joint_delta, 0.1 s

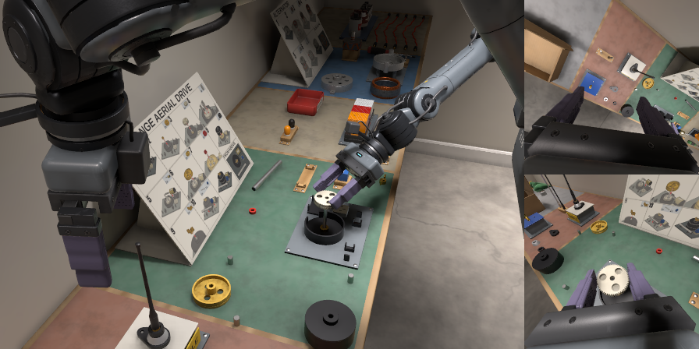R joints 29 77 -68 133 -7 -18 -119, 407 -164 115, 57 61 -55, 73 -69 0, 55. L joints 144 -9 128 85 71 49 43, 525 392 436, 11 -5 -99, 33 -94 8, 94. Torso joints 538. Base. Camera 259 680 750, 28 -78 -57, -95 -33 -1

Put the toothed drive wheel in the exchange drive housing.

R497497498496504501495494 B500500500
